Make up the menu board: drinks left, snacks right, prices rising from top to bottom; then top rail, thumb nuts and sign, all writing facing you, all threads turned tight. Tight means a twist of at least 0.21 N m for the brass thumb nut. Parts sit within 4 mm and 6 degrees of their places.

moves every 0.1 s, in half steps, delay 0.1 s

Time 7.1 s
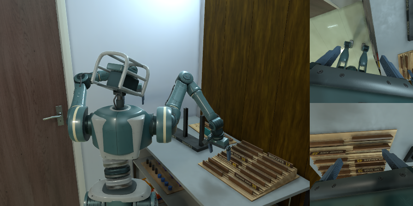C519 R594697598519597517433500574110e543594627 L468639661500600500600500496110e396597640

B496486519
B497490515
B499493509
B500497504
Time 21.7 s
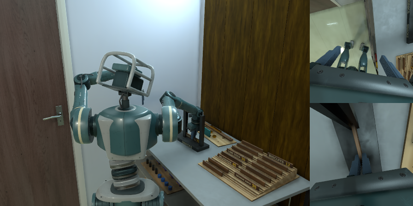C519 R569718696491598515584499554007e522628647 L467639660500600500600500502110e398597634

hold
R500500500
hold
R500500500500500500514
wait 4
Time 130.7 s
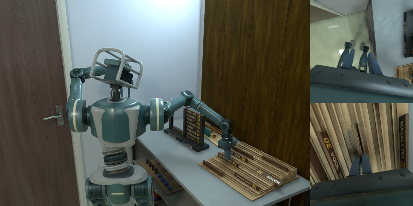C519 R613717622509598485414500448007e551633668 L452639694500600500600500501036e382595667

R495408507
R486394523
R477386539500500500500
R473384546
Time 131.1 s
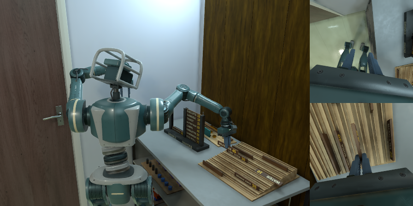C519 R611695625509598485414500448007e545624671 L452639694500600500600500501036e382595667

R472384551
R470388551
R471386555
R469388557
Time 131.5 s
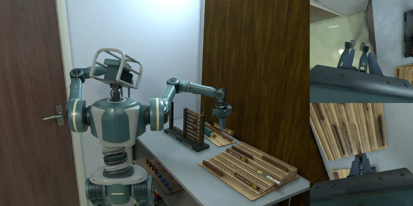C519 R603666638509598485414500449007e528611675 L452639694500600500600500501036e382595667

R464398563500498500500
R455428579
R445458597
R439488609
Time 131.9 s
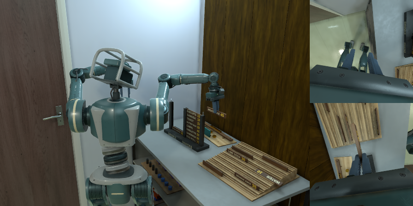C519 R594649655510598484415500448007e515608676 L452639694500600500600500501036e382595667

R436504613e433520510
R436510613500498502500e442518506
R436510613e452520504
R436512613e460520502
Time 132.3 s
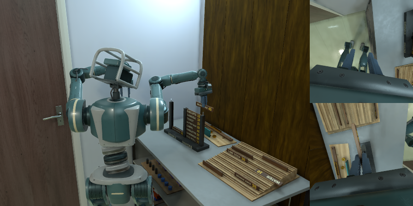C519 R580650680510598484415500447007e501613678 L452639694500600500600500501036e382595667

R437510611
R436508613
R436510613
R436510613502498500500
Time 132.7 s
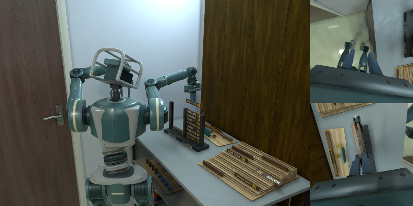C519 R567652703510598484415500447007e496616678 L452639694500600500600500501036e382595667

R439508611
R442508604
R448512596
R467522566
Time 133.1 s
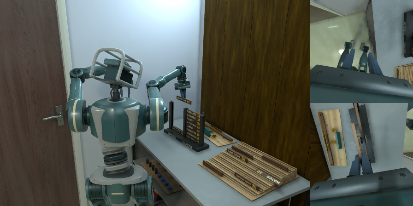C519 R553654726511598484416501447007e499618679 L452639694500600500600500501036e382595667

R481530537
R495520513
hold
hold
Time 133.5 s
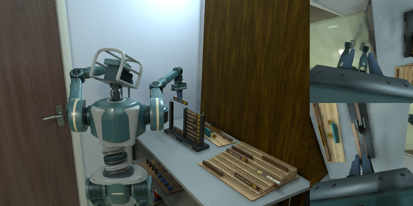C519 R550659734511598485415501447007e504620680 L452639694500600500600500501036e382595667

hold
R493500497505498503500
R485502495509498506500
R482502491509500506500
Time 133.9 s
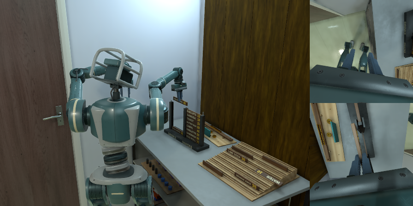C519 R549659733509599488416501446007e502620680 L452639694500600500600500501036e382595667

R484502493507500505500
R491510496505500503500
R499518496
R503516495498500500500
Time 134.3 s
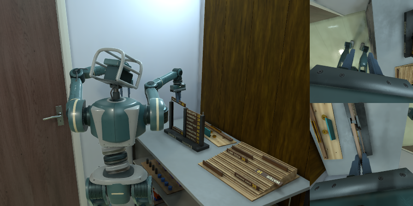C519 R546660732506600493416501446007e496620679 L452639694500600500600500501036e382595667

R503510495495500497500
R504510497491500494500
R502518500488500492500
R500536500
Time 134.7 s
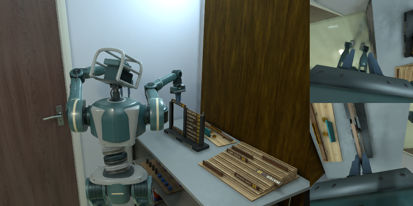C519 R546663732509599488416501446007e496622679 L452639694500600500600500501036e382595667

R500554502498500498500
R500570502
R500586502
R500592500
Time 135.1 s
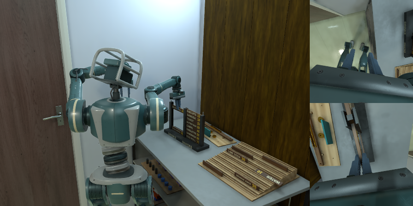C519 R546676732510598486416501446007e495628680 L452639694500600500600500501036e382595667

R500592500
R500590502
R500590502
R500580500
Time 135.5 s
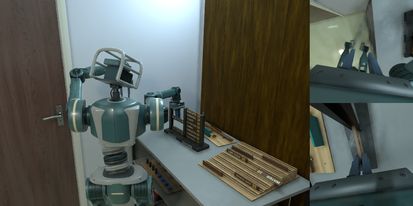C519 R546697732511598486416501446007e495639680 L452639694500600500600500501036e382595667

R500568500
R500546500
R500528500
hold
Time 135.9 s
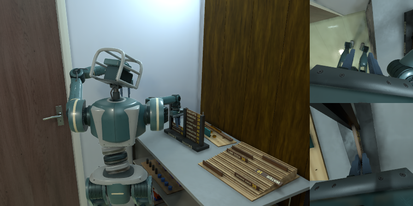C519 R546710732511598486416501446007e496646680 L452639694500600500600500501036e382595667

R500502500
hold
hold
R500500500500500500514
hold
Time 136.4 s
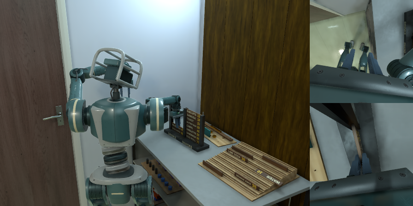C519 R546711732510598486416501446007e496647680 L452639694500600500600500501036e382595667

hold
hold
R500486500
R500462500
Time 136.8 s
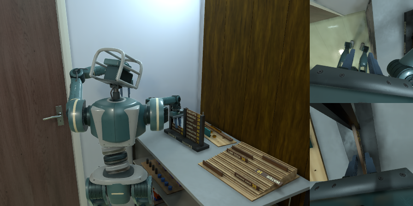C519 R546711732510598486416501446021e496647680 L452639694500600500600500501036e382595667

R500430500
R500400500e490446502
R500380500e494434501 Le500500500
R500374500
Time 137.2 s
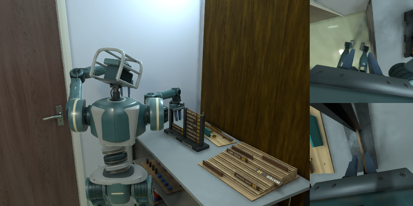C519 R546693732511598486416501446021e494639680 L452638694500600500600500501036e382595667

R500372500
R500370500
R509384482
R525404454
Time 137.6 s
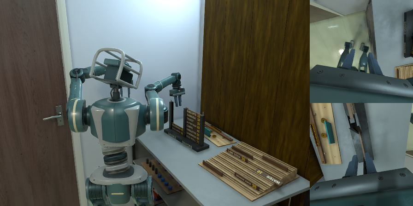C519 R546664731511598486416501446021e496625680 L452639694500600500600500502036e382595667

R542442426
R554476403
R559494388
R562500383e487490495
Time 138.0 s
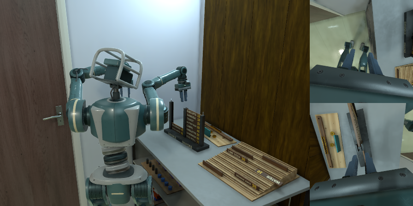C519 R556654713510599486416501446021e492618678 L452639694500600500600500501036e382595667

R564500383498502498500e502488498
R564502385e512488500
R564502385
R564500383
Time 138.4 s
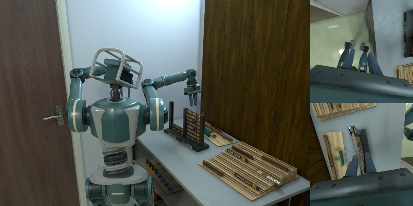C519 R569654687510598486415501447021e491615677 L452639694500600500600500501036e382595667

R562498385
R562500387
R562502385
R562506385e572474493
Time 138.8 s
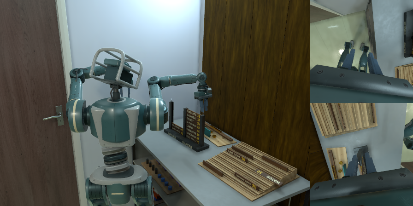C519 R583654662510598485415500447021e501612677 L452639694500600500600500501036e382595667

R560516385500502500500
R555530391
R552546395
R550560396498500498500
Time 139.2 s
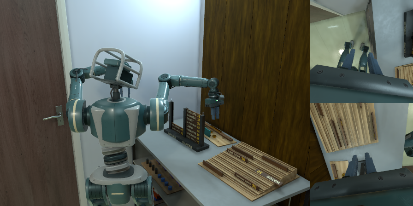C519 R595659636509599485415500447021e519607675 L452639694500600500600500501036e382595667

R548568398
R546570399
R545570401500502498500e595508458
R545568403
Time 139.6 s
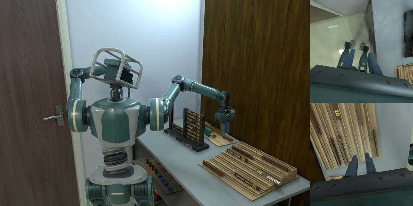C519 R605674613508598485415499447021e539609669 L452639694500600500600500501036e382595667

R545570401
R547572400
R547570402
R549570400
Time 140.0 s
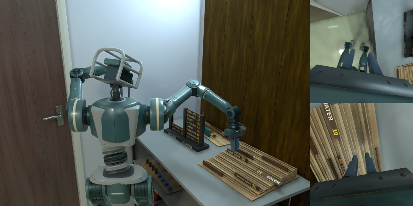C519 R615690591508598485415499448021e560612656 L452639694500600500600500501036e382595667

R545572409
R539576421
R529570445500502498500
R517560472
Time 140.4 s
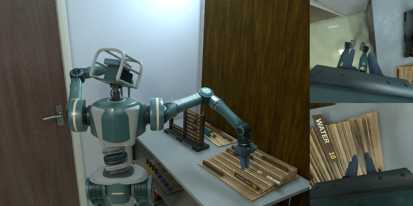C519 R623706572508599485415499448021e576621638 L452639694500600500600500501036e382595667

R507540494
R502518502
hold
hold
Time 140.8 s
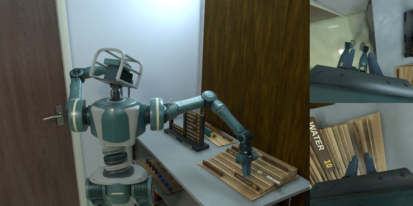C519 R624713570509598485414500448021e579624632 L452639694500600500600500502036e382595667

R504518501
R504536501
R502540502500502500500
R500536502500502500479
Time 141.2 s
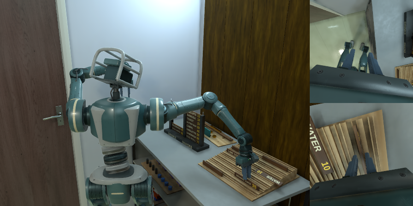C519 R625719570509598485414500449021e580625631 L452639694500600500600500501036e382595667

R500520502
R500506500
hold
R502496500
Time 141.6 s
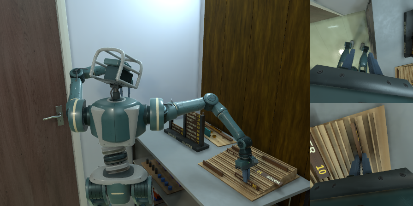C519 R625722571509598485414500449007e581627629 L452639694500600500600500501036e382595667

R502476500
R500450502
R497424507500500500500
R491408516
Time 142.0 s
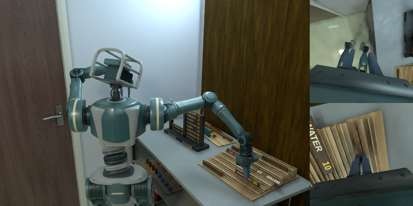C519 R625714571509598485414500449007e580625631 L452639694500600500600500501036e382595667

R480408549
R464414581
R455418597
R453422600
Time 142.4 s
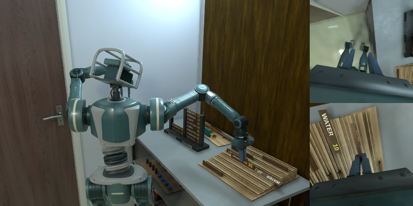C519 R619694584509598485414500449007e571617645 L452639694500600500600500501036e382595667

R455424599500498502500
R455424599
R453424600
R454422601
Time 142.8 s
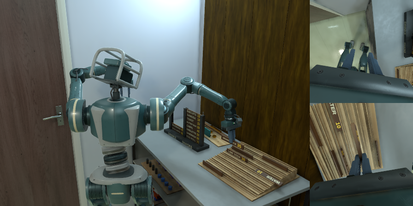C519 R609677605510598485414500448007e552610662 L452639694500600500600500501036e382595667

R454422601
R454424601
R455426599
R456430601500498502500
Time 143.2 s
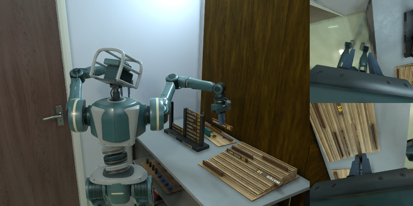C519 R598657631510598485414500449007e526606674 L452639694500600500600500501036e382595667

R451446610
R446468615
R443488618
R441504620
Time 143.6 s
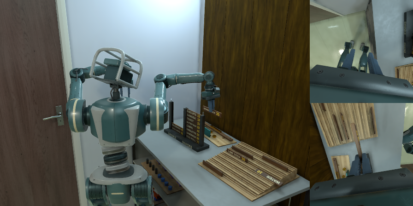C519 R588649652510598485415500448007e512608676 L452639694500600500600500501036e382595667

R441510620500498500500
R443510620
R443510620
R443512620
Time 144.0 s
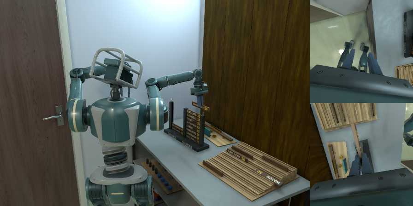C519 R575650679510598484415501447007e498614678 L452639694500600500600500501036e382595667

R443510620e479510498
R443510622e494504499
R442510622502498502500
R445510618
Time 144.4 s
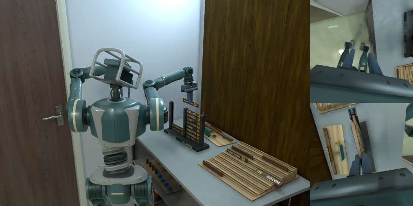C519 R562652707511598484415501447007e494618678 L452639694500600500600500502036e382595667

R448510613
R454510603
R467520576
R484530542
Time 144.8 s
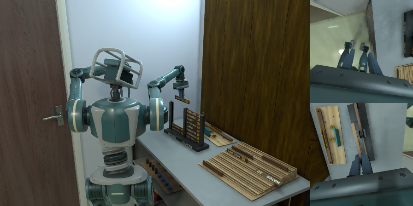C519 R551655730511598485416501446007e501619679 L452639694500600500600500501036e382595667

R494522520
hold
hold
hold
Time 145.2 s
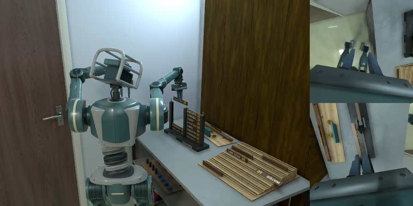C519 R550659734510598486415501447007e504621680 L452639694500600500600500501036e382595667

R487502495507498505500
R473504487514498509500
R479512488511500506500
R493518495
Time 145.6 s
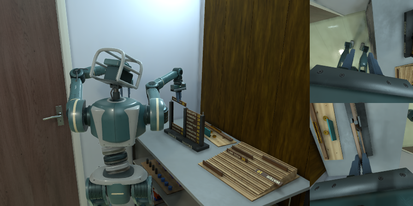C519 R546659732506600492416501446007e498620679 L452639694500600500600500501036e382595667

R504516497498500498500
R505508495495500497500
R503510495491500496500
R500520498488500492500
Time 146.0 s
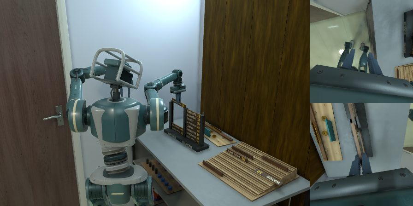C519 R546663731508599490416501446007e496622679 L452639694500600500600500501036e382595667

R502538500491500494500
R500556502
R500578502
R500592500
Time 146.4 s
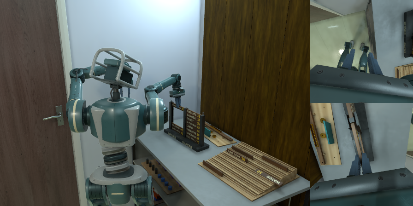C519 R546675732511598485416501446007e495629680 L452639694500600500600500501036e382595667

R500598500
R500598500
R500588500
R500576500
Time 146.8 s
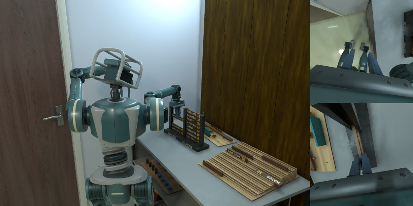C519 R546693732511598485416501446007e494637680 L452639694500600500600500501036e382595667

R500552502
R500530500
R500514500
hold
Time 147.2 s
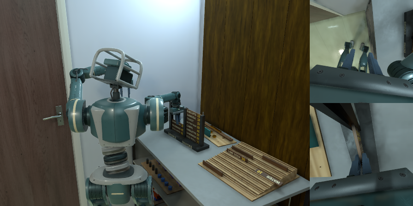C519 R546704732511598485416501446007e495644680 L452639694500600500600500501036e382595667

hold
hold
R500500500500500500514
hold
hold
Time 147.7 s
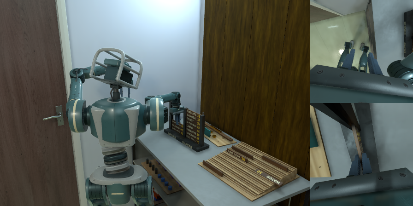C519 R546704732511598486416501446012e495644680 L452639694500600500600500501036e382595667

hold
R500484500
R500458500
R500424500
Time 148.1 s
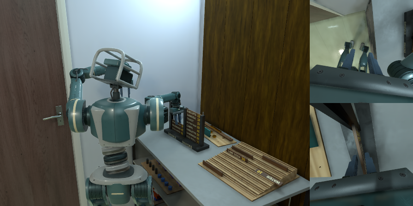C519 R546703732511598485416501446021e495643680 L452639694500600500600500501036e382595667

R500396500
R500376500
R500366500
R505366493
